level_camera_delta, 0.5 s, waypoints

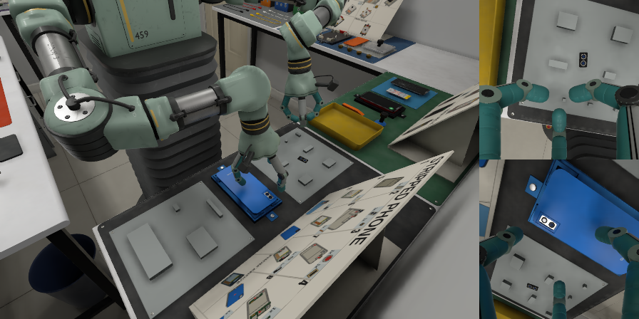R 66 463 421, 19 98 -3, -62 14 77, 98, tips 0 -57 147, 49 28 147, -49 29 147. L 189 430 601, 19 96 -20, -17 -17 -97, 27, tips 0 21 133, 19 -11 132, -18 -10 133. Base. Camera 517, 1 70 72, 100 -1 0

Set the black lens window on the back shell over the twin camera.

R393473447481502490501t500500500i500501500m500500500 L499555442519500518501t500500500i500500500m501500500 B500500500
